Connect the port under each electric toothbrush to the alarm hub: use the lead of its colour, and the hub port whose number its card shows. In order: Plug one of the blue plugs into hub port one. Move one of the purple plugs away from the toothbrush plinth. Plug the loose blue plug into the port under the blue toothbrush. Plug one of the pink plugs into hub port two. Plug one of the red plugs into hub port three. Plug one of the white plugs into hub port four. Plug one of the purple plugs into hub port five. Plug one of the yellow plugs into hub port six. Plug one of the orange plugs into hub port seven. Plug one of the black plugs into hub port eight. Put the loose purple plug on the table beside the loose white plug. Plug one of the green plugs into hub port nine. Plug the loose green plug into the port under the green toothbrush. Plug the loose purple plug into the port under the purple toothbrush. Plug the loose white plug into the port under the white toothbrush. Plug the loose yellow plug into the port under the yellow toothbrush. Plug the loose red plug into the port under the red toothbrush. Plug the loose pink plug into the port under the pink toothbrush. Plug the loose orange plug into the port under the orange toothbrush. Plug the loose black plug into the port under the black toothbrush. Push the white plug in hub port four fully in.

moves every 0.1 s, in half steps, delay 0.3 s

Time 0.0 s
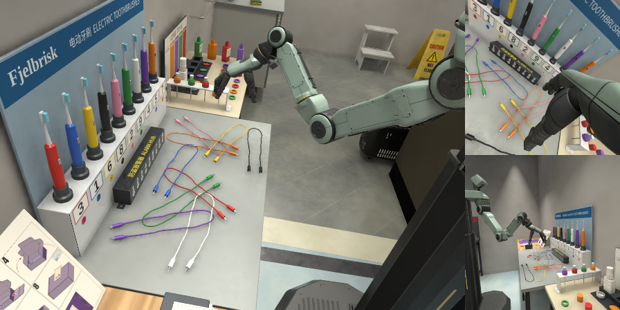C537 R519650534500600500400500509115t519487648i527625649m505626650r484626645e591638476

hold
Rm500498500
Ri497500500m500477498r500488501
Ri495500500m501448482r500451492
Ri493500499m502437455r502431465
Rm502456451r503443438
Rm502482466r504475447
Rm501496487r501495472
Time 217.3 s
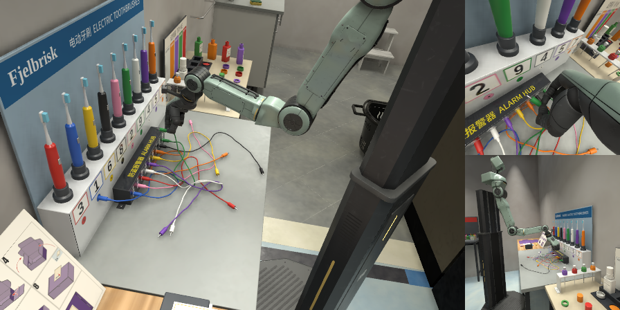C537 R459684513479592468478528594000t522548628i525566630m508554576r487551568e559625469

R483514506498536500500
R488510503498526500500
R494506501498516499500
R499502502500506500500
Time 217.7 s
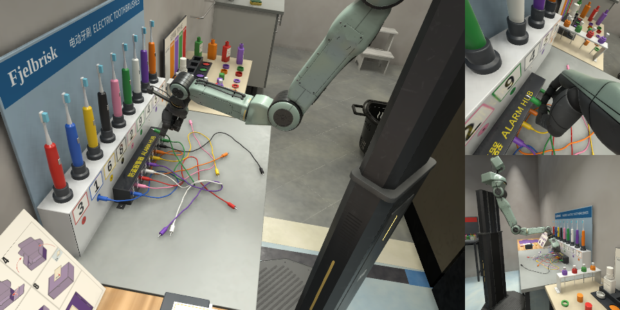C537 R454688514470592475511530595000t523548628i525566630m508554576r487551568e553623469

hold
R500500500
hold
hold
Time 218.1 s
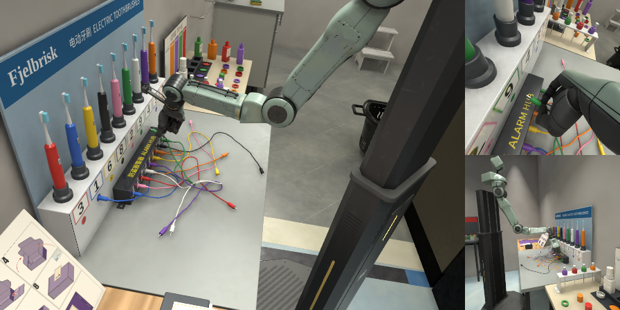C537 R452689515466592478524531592000t523548628i525566630m508554576r487551568e549622470

hold
hold
hold
hold
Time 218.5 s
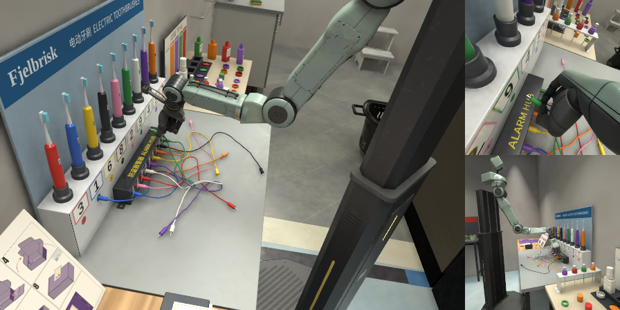C537 R452689515466592478523531592000t523548628i525566630m508554576r487551568e549622470

hold
R498500499497498495500
R493502498495496489500
R487502499495494487500
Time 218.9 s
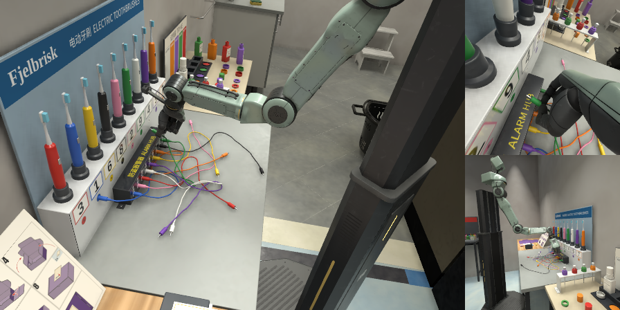C537 R452689515466592478523531592000t523548628i525566630m508554576r487551568e549622470

R487500499494492485500
R487500499494492483500
R487502499492492483500
R489502498492494485500
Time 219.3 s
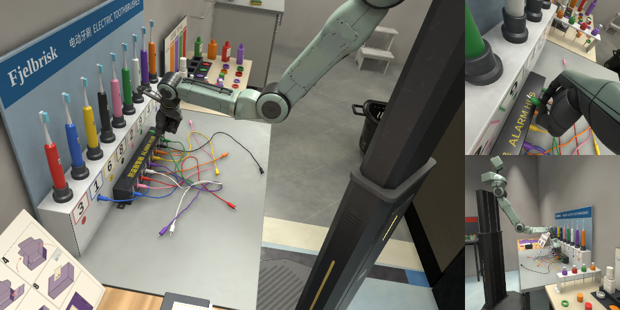C537 R450690515475593474523532592000t523548628i525566630m508554576r487551568e544619472

R492500500495496489500
R496500499499496494500
hold
hold
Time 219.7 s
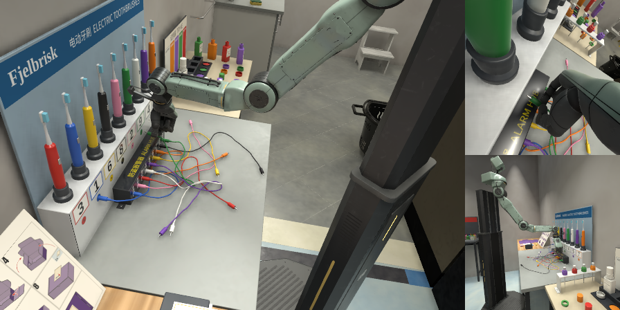C537 R449690514487594468522534591000t523548628i525566630m508554576r487551568e534613475

hold
hold
hold
R494500501500500498500
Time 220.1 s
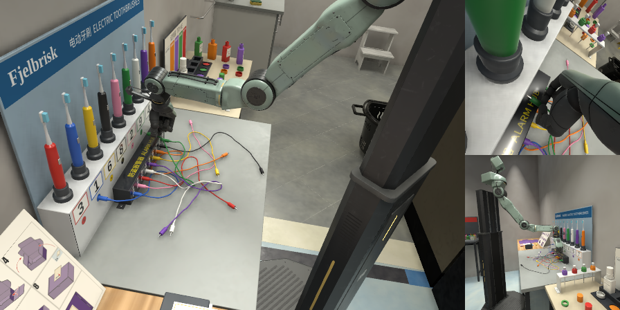C537 R448690514489594467521534592000t523548628i525566630m508554576r487551568e532612476

R490500502
R488500503
R490500500
R492500500
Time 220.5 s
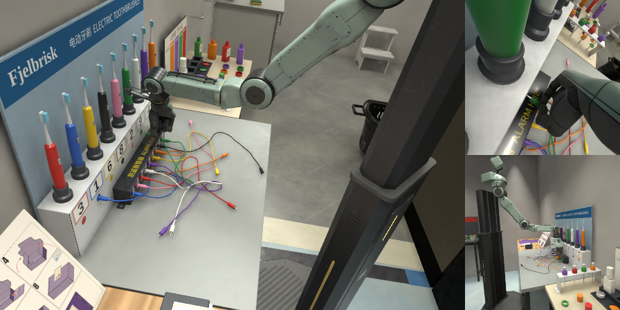C537 R447690514490594467521534591000t523548628i525566630m508554576r487551568e531611476

R492498502
R495496503501502506500
R497494505503504514500
R497494503505506519500
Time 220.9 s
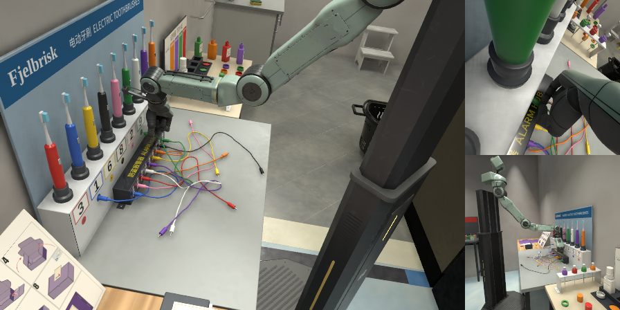C537 R445691514490594467521534591000t523548628i525566630m508554576r487551568e529609477

R496494501505508521500
R496496501504506516500
hold
hold
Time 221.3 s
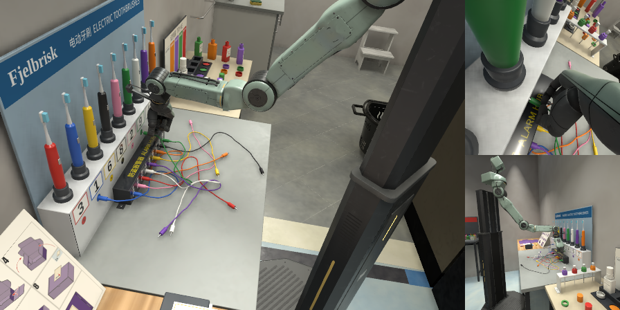C537 R445690515479593470521534592000t522547628i525566630m508554576r487551568e533613475

hold
hold
R492496502501502506500
R490496502501504512500
